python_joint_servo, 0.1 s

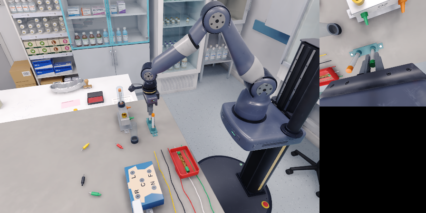R joints 13 47 81 0 52 -19, 541 -110 81, 0 0 -100, 11 -99 0, 14. Torso joints 573. Base. Camera 648 677 730, -16 -77 -61, -98 19 1
arm.servo_j([0.226, 0.825, 1.414, -0.002, 0.901, -0.332])
arm.gripper.move(0.014)
torso.move(0.573)
base.move(0.000, 0.000, 0.000)

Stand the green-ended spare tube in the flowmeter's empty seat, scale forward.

arm.servo_j([0.227, 0.807, 1.412, -0.002, 0.921, -0.333])
arm.gripper.move(0.009)
